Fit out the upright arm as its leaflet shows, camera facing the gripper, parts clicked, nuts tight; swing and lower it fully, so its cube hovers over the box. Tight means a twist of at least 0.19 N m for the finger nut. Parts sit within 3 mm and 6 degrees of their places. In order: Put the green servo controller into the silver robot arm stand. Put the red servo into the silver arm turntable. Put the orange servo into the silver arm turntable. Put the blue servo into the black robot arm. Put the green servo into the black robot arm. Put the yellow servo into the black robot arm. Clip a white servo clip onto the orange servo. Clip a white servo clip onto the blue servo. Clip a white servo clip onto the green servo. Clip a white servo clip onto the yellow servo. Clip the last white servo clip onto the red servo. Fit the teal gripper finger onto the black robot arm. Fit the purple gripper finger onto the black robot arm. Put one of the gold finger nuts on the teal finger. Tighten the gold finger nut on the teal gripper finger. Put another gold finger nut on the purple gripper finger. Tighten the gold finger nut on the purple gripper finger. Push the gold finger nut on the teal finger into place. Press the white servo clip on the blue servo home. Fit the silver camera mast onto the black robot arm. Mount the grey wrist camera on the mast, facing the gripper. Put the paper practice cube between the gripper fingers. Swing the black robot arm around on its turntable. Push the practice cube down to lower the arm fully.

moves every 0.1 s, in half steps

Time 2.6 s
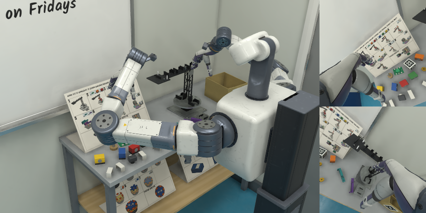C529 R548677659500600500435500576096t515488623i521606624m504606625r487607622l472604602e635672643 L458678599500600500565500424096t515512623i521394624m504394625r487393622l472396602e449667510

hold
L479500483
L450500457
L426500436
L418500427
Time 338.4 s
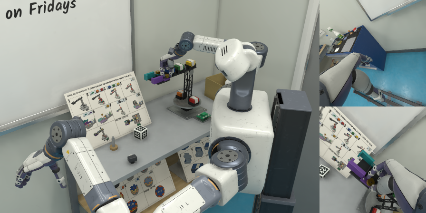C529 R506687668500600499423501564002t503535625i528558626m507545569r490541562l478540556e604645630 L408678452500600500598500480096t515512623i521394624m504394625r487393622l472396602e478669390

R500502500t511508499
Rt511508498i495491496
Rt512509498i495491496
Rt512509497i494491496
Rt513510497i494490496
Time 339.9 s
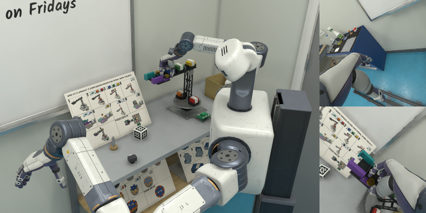C529 R506687668500600499423501564011t502528625i528564626m507545569r490541562l478540556e604645630 L408678452500600500598500480096t515512623i521394624m504394625r487393622l472396602e478669390

Rt498510500i502491499
Rt507512499i496488497
Rt510513498i493487496
Rt511508499i494491497
hold
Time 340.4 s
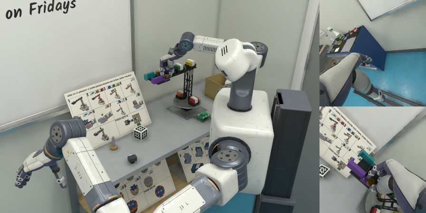C529 R506687668500600499423501564002t504535625i527558626m507545569r490541562l478540556e604645630 L408678452500600500598500480096t515512623i521394624m504394625r487393622l472396602e478669390

Rt511507498i495491496
Rt511508498i494491496
Rt512509497i494491496
Rt512510497i493490496
Rt512511496
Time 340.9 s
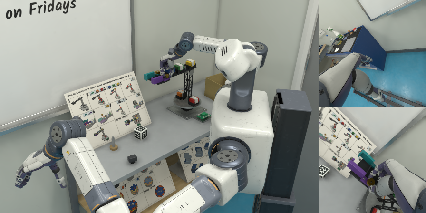C529 R506687668500600499423501564008t509530625i520562626m507545569r490541562l478540556e604645630 L408678452500600500598500480096t515512623i521394624m504394625r487393622l472396602e478669390

Rt511512496i496488496
Ri498488496
Rt503499500i497501500
Rt501496500i498504500
Rt500496500i499505500
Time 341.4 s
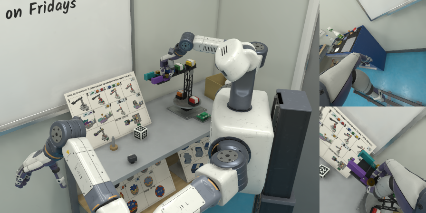C529 R506687668500600499423501564013t516527625i515565626m507545569r490541562l478540556e604645630 L408678452500600500598500480096t515512623i521394624m504394625r487393622l472396602e478669390

Rt496497500i504503500
Rt490500500i510500500
Rt486505500i514495500
Rt487507500i512493500
Rt495509500i505492499
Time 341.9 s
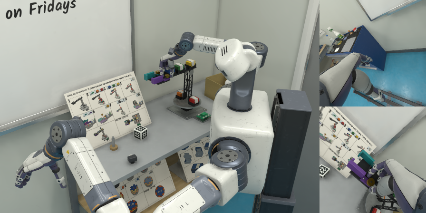C529 R506687668500600499423501564009t501530625i530562626m507545569r490541562l478540556e604645630 L408678452500600500598500480096t515512623i521394624m504394625r487393622l472396602e478669390

Rt503511499i497490498
Rt509513498i493487496
Rt511508499i494490497
Ri495491497
Rt511508499i495491497
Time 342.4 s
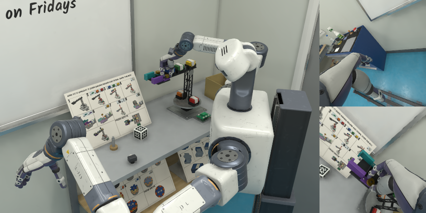C529 R506687668500600499423501564003t504534625i527558626m507545569r490541562l478540556e604645630 L408678452500600500598500480096t515512623i521394624m504394625r487393622l472396602e478669390

Rt511508498i495491496
Rt512509497i494491496
Rt512510497i494490496
Rt512511497i494490496
Rt511512496i495489496
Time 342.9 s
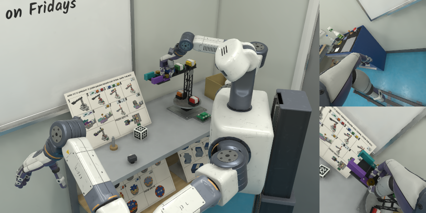C529 R506687668500600499423501564009t510530625i519562626m507545569r490541562l478540556e604645630 L408678452500600500598500480096t515512623i521394624m504394625r487393622l472396602e478669390

Rt510513496
Rt504500500i497500500
Rt502497500i498503500
Rt501495500i499505500
Rt498496499i502503499
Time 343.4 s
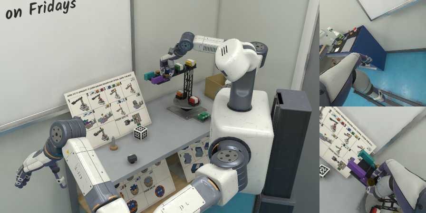C529 R506687668500600499423501564015t516526625i515566626m507545569r490541562l478540556e604645630 L408678452500600500598500480096t515512623i521394624m504394625r487393622l472396602e478669390

Rt493499500i508501500
Rt487503500i513497500
Rt486507500i513494500
Rt491508500i508493500
Rt500510500i500491499
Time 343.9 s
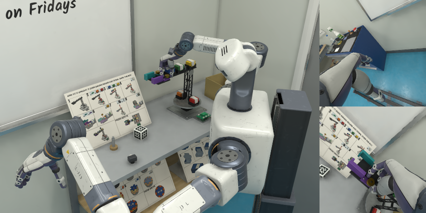C529 R506687668500600499423501564007t500531625i530561626m507545569r490541562l478540556e604645630 L408678452500600500598500480096t515512623i521394624m504394625r487393622l472396602e478669390

Rt508512499i495488497
Rt510513498i493487496
Rt511508499i495491497
Ri495491497
Rt511508498i495491496
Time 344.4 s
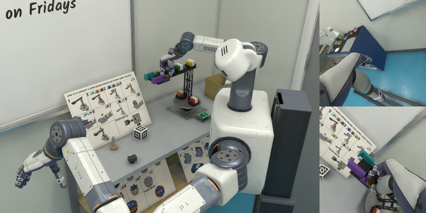C529 R506687668500600499423501564003t504534625i527558626m507545569r490541562l478540556e604645630 L408678452500600500598500480096t515512623i521394624m504394625r487393622l472396602e478669390

Rt511508497i494491496
Rt512509497i493491496
Rt512510497
Rt512512496i495489496
Ri496488496
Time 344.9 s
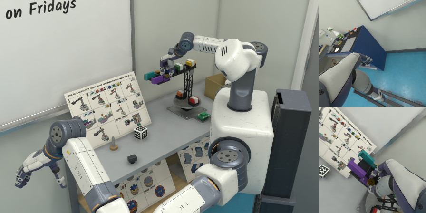C529 R506687668500600499423501564009t512530625i519562626m507545569r490541562l478540556e604645630 L408678452500600500598500480096t515512623i521394624m504394625r487393622l472396602e478669390

Rt509513496
Rt503499500i498502500
Rt501496500i499505500
Rt499496500i501505500
Rt494497500i505502500
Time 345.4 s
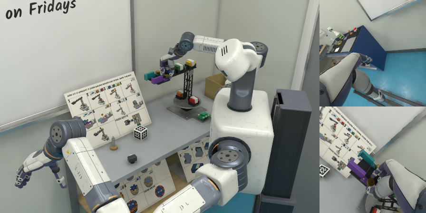C529 R506687668500600499423501564015t516526625i516567626m507545569r490541562l478540556e604645630 L408678452500600500598500480096t515512623i521394624m504394625r487393622l472396602e478669390

Rt489501500i511498500
Rt486505500i514495500
Rt489508500i511493500
Rt496509499i503492499
Rt505511499i496489498
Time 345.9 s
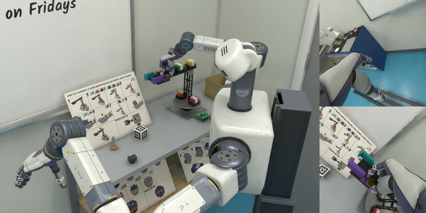C529 R506687668500600499423501564004t501533625i530559626m507545569r490541562l478540556e604645630 L408678452500600500598500480096t515512623i521394624m504394625r487393622l472396602e478669390

Rt510513498i493487496
Rt511508499i494490497
Ri495491497
Rt511508499i495491497
Rt511508498i495491496
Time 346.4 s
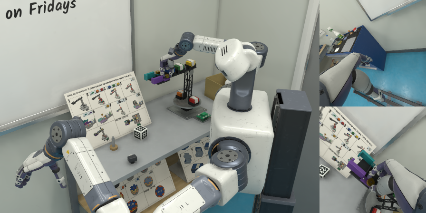C529 R506687668500600499423501564004t504533625i526559626m507545569r490541562l478540556e604645630 L408678452500600500598500480096t515512623i521394624m504394625r487393622l472396602e478669390

Rt512509498i494491496
Rt512510497i494490496
Rt512511497i494489496
Rt511512496
Rt510513496i497488496
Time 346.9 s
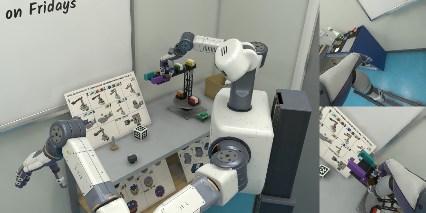C529 R506687668500600499423501564009t513529625i518562626m507545569r490541562l478540556e604645630 L408678452500600500598500480096t515512623i521394624m504394625r487393622l472396602e478669390

Rt504499499i497501499
Rt502497500i498504500
Rt501496500i500505500
R500500500t497497500i503503500
Rt491499500i508500500
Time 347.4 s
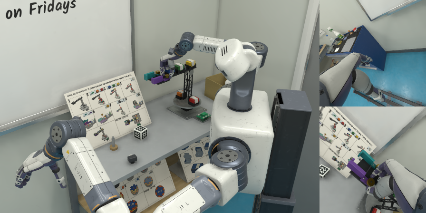C529 R506687668500600499423501564016t514526625i517567626m507545569r490541562l478540556e604645630 L408678452500600500598500480096t515512623i521394624m504394625r487393622l472396602e478669390

Rt486504500i513496500
Rt487507500i513494500
Rt493508499i507492499
Rt502510499i499490498
Rt508512499i493487497
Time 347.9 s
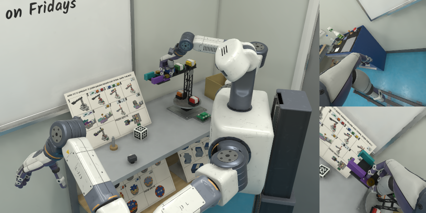C529 R506687668500600499423501564002t502534624i529558625m507545569r490541562l478540556e604645630 L408678452500600500598500480096t515512623i521394624m504394625r487393622l472396602e478669390

Rt509512499i493488497
Rt511508499i495491497
hold
Rt512508498i495492496
Rt512508498i494491496
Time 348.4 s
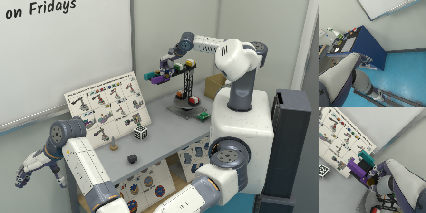C529 R506687668500600499423501564004t505533625i526559626m507545569r490541562l478540556e604645630 L408678452500600500598500480096t515512623i521394624m504394625r487393622l472396602e478669390

Rt512509497i493491496
Rt512510497i494490496
Rt512512496i495489496
Ri496488496
Ri498488496
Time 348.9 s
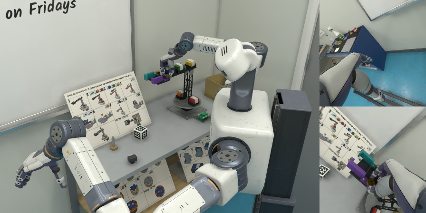C529 R506687668500600499423501564010t514529625i516563626m507545569r490541562l478540556e604645630 L408678452500600500598500480096t515512623i521394624m504394625r487393622l472396602e478669390

Rt502498500i498502500
Rt501495500i500505500
Rt499496500i502505500
Rt494498500i507502500
Rt488502500i512498500
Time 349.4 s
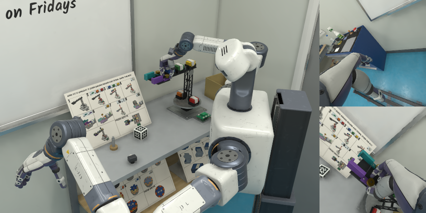C529 R506687668500600499423501564016t513525625i519567626m507545569r490541562l478540556e604645630 L408678452500600500598500480096t515512623i521394624m504394625r487393622l472396602e478669390

Rt485506500i513494500
Rt490508500i509493500
Rt498510499i502491499
Rt506512498i495488497
Rt510513498i493487496
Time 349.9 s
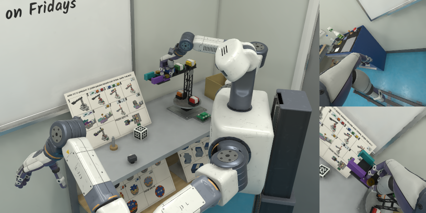C529 R506687668500600499423501564002t502535624i529558625m507545569r490541562l478540556e604645630 L408678452500600500598500480096t515512623i521394624m504394625r487393622l472396602e478669390

Rt511508499i494491497
R500500500
Rt511508499i495491497
Rt511508498i494491496
Rt512509497i494491496
